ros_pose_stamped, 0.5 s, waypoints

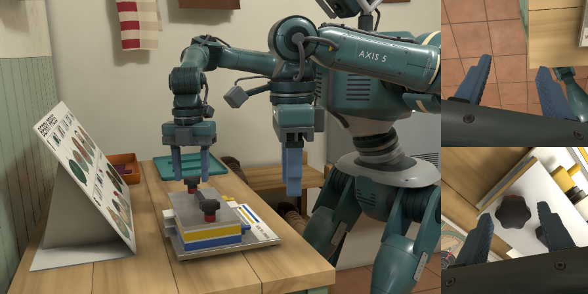R 540 -56 109, 1 1 -100, -66 75 0, 52. L 557 281 182, 0 -1 -100, -59 -81 0, 52. Base. Camera 977 726 381, -54 -81 -23, -83 56 -4
right_pose: {position: {x: 0.5404, y: -0.0565, z: 0.1088}, orientation: {x: -0.353, y: 0.936, z: 0.003, w: 0.005}}
right_gripper: {position: 0.0515}
left_pose: {position: {x: 0.5570, y: 0.2806, z: 0.1819}, orientation: {x: 0.950, y: -0.311, z: 0.003, w: 0.002}}
left_gripper: {position: 0.0524}
base: {forward: 0.0000, left: 0.0000, turn_left: 0.000}

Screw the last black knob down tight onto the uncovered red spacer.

right_pose: {position: {x: 0.5272, y: -0.0603, z: 0.1455}, orientation: {x: -0.353, y: 0.936, z: 0.003, w: 0.005}}
left_pose: {position: {x: 0.5570, y: 0.2807, z: 0.1819}, orientation: {x: 0.950, y: -0.311, z: 0.003, w: 0.002}}
base: {forward: -0.0001, left: -0.0001, turn_left: 0.000}
